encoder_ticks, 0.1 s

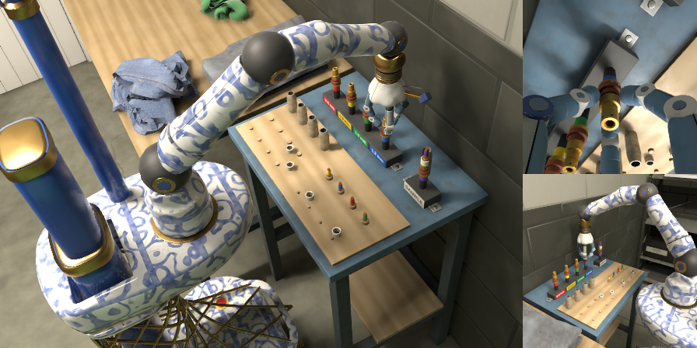R joints 23 43 31 81 -23 63 -171, 596 -28 105, -1 1 -100, -100 -5 1, 23, tips 0 -20 147, 17 9 146, -17 10 147. Torso joints 498. Base. Camera 1 -877 1101, 19 65 -74, 89 -43 -14
2309,2535,2404,2967,1789,2768,106,23,0,-20,147,17,9,146,-17,10,147,498,0,0,2048

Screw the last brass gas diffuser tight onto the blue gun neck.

2309,2535,2403,2968,1790,2767,109,22,0,-17,147,15,8,147,-14,9,147,498,0,0,2048
